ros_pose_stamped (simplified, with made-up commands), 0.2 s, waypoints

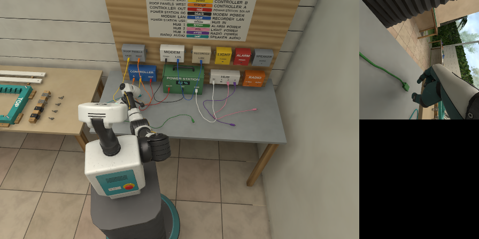R 559 48 872, 33 49 -81, -81 58 2, 16, tips 15 25 125, 16 69 126, 6 44 74, -10 40 66, -21 39 59. Base. Camera -519 -150 2168, 59 -13 -80, -20 -98 1
pose: {position: {x: 0.5592, y: 0.0480, z: 0.8724}, orientation: {x: -0.433, y: 0.847, z: 0.149, w: 0.268}}
gripper: {position: 0.0162}
thumb: {thumb_x: 0.0151, thumb_y: 0.0251, thumb_z: 0.1245}
index: {index_x: 0.0156, index_y: 0.0690, index_z: 0.1259}
middle: {middle_x: 0.0058, middle_y: 0.0436, middle_z: 0.0745}
ring: {ring_x: -0.0101, ring_y: 0.0405, ring_z: 0.0659}
little: {little_x: -0.0211, little_y: 0.0395, little_z: 0.0594}
base: {forward: 0.0000, left: 0.0000, turn_left: 0.000}

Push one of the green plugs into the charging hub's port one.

pose: {position: {x: 0.5592, y: 0.0480, z: 0.8424}, orientation: {x: -0.408, y: 0.811, z: 0.200, w: 0.368}}
gripper: {position: 0.0174}
thumb: {thumb_x: 0.0143, thumb_y: 0.0243, thumb_z: 0.1245}
index: {index_x: 0.0153, index_y: 0.0693, index_z: 0.1259}
middle: {middle_x: 0.0057, middle_y: 0.0435, middle_z: 0.0745}
ring: {ring_x: -0.0103, ring_y: 0.0411, ring_z: 0.0648}
little: {little_x: -0.0207, little_y: 0.0395, little_z: 0.0595}
base: {forward: -0.0001, left: -0.0006, turn_left: 0.000}
